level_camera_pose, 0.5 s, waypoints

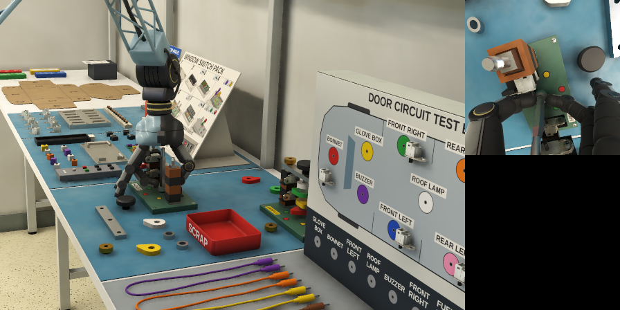R -150 534 1520, 4 100 -8, -100 4 -9, 14, tips 0 -22 158, 30 98 175, 0 15 160, -30 104 173. Base. Camera 564, 1 28 96, 100 -4 0
R463633630504600492400504491014t500500500i500500500m500500500r500500500 B500500500

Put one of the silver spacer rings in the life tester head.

R463627630504600493400503491021t500497500i500509495m500505500r500507496
